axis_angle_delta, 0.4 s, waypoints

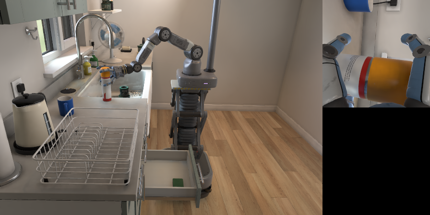R 294 -595 599, 41 -89 -19, -58 -42 70, 108, tips 0 -61 123, 61 0 123, 0 60 123, -61 0 123. Camera 1755 -255 1035, -92 2 -40, 1 100 3

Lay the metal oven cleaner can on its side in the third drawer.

position: 0.2 -0.5 -1.0; rotation: -0.90 -0.43 0.00 11.1; gripper: 10.9; thumb: 0.0 0.0 0.0; index: 0.0 0.0 0.0; middle: 0.0 0.0 0.0; ring: 0.0 0.0 0.0
